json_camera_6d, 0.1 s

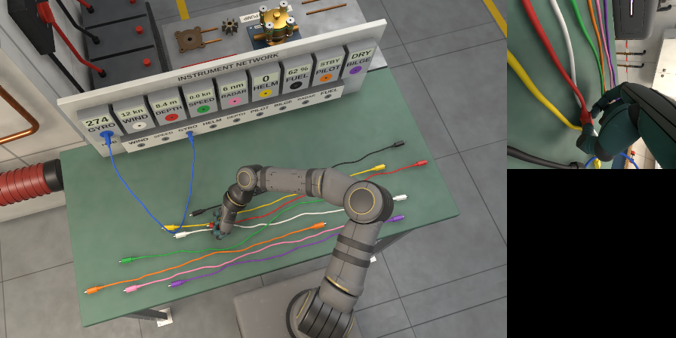R -116 159 1199, -63 18 76, -4 97 -25, 2, tips 15 29 89, 16 51 90, 5 36 60. Base. Camera 1181, -1 -37 -93
{"arm": {"position": [-0.116, 0.159, 1.199], "rotation": [0.779, 0.187, 0.599, -0.037, 0.967, -0.253], "gripper": 0.002, "thumb": [0.015, 0.029, 0.089], "index": [0.016, 0.051, 0.090], "middle": [0.005, 0.036, 0.060]}, "base": [0.000, 0.000, 0.000]}

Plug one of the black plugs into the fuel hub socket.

{"arm": {"position": [-0.111, 0.139, 1.166], "rotation": [0.772, 0.278, 0.571, -0.160, 0.955, -0.249], "gripper": 0.000, "thumb": [0.017, 0.048, 0.077], "index": [0.019, 0.033, 0.079], "middle": [0.005, 0.036, 0.058]}, "base": [0.000, 0.000, 0.000]}
